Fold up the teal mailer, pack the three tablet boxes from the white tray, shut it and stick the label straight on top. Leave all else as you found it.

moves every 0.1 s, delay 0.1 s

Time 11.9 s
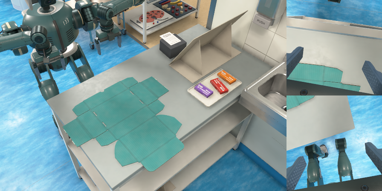C547 R386720493500600500416500445110e313678482 L451723541500600499584500555110e485682606

hold
R500498500 L500498500
R500494500e500494500 L500494500e500494500
R500488500e500487500 L500488500e500487500
R500482500e500482500 L500482500e500482500
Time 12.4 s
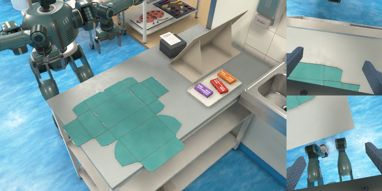C547 R387718493500600500416500445110e313677483 L451721541500600499583500555110e485681606

R500478500e500480500 L500478500e500480500
R500475500e501478501 L500475500e499478500
R500476500e500479501 L500477500e499479500
R500481500e500481500 L500482500e500482500
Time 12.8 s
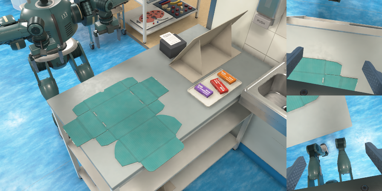C547 R386707493500600500416500446110e313666483 L451709541500600499584500555110e485670606

R500482500e500482500 L500482500e500482500
R500482500e500482500 L500482500e500482500
R500482500e500482500 L500482500e500482500
R500483500e500482499 L500483500e500482500
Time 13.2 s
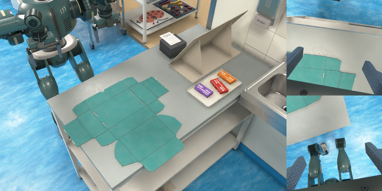C547 R386699493500600500416500446110e313658483 L451702541500600499584500555110e485662606

R500482500e500481499 L500481500e500480500
R500481500e500480500 L500480500e500480500
R500480500e500480500 L500480500e500481500
R500480500e500480500 L500480500e500480500
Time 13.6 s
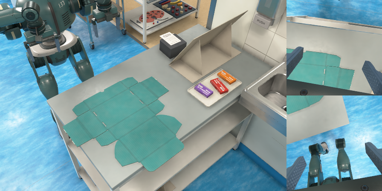C547 R386690493500600500416500445110e313650483 L451693541500600499584500555110e485653606

R500480500e500480500 L500481500e500480500
R500481500e500480500 L500481500e500481500
R500480500e500480500 L500480500e500480500
R500481500e500481500 L500481500e500480500
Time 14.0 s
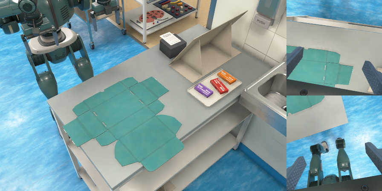C547 R386682493500600500416500446110e313641483 L451684541500600499584500555110e485644606

R500484500e500482499 L500484500e501482500
R500490500e499485499 L500490500e501486500
L500496500
hold
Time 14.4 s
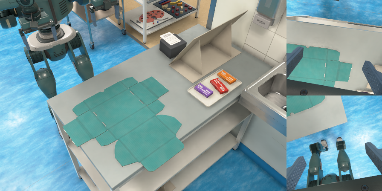C547 R386677493500600500416500446110e312635482 L451680541500600499584500555110e485638606

hold
hold
hold
hold
R501500501501500500500
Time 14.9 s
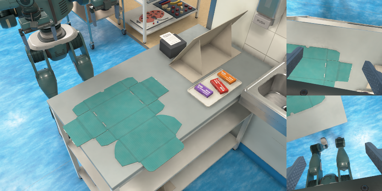C547 R386677493500600500416500446110e312635483 L451680541500600499583500555110e485639606

R504501504503500498500
R509503509506501496500
R513504514510502495500e503505497
R518504518513503494500e505505497
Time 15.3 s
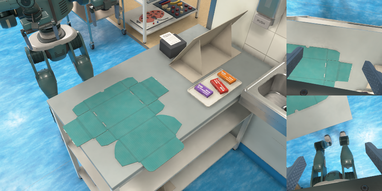C547 R390678496505600509416509447110e313637482 L450679541500600499584500555110e485638606

R523504522516504492500e506507496
R527502526520505491500e506510495
R530498529524507490500e506511495
R534493530527510489500e506515494
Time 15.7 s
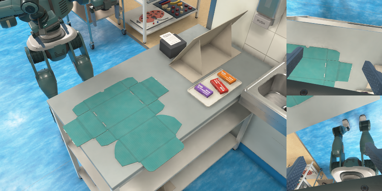C547 R400679506517593531415530457110e316639480 L451680541500600499584500555110e485638606

R538488529530513489500e507516494
R542481526533515489500e508517494
R545476518535518489500e508519494
R547472509537521491500e508521494
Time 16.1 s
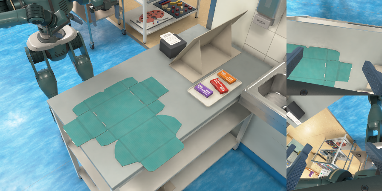C547 R419672518544561566418557502110e320648477 L451679541500600499583500555110e485638606

R549469497540524493500e508524494
R550470483542527495500e508524495
R549476468543530498500e507525496
R547485453544532501500e507529496
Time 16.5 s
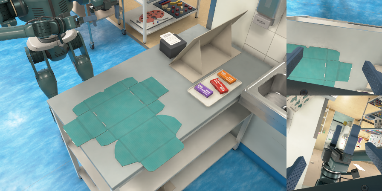C547 R441660512574515565435542564110e324657475 L451680541500600499583500555110e485639606

R543497440545533504500e507530497
R537514431545533508500e507530498
R530533425546534511500e506530500 Le500501500
R520550426545534514500
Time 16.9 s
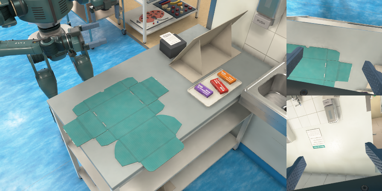C547 R457664483597493523476479595110e328670474 L451680541500600499583500555110e486638606

R510570431544533518500
R500580439543532520500e504529503
R491587451543530520500e505529504
R485581464544528519500e506525505
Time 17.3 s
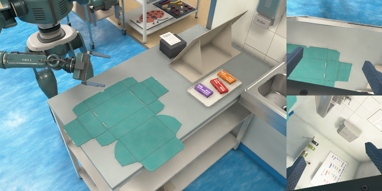C547 R458698457596521479530426560110e330682475 L450679541500600499584500555110e485639606

R483571474547528517500e508522506
R484555485549528513500e511518506
R487540495549528509500e513514506
R490526503549528506500e514511506
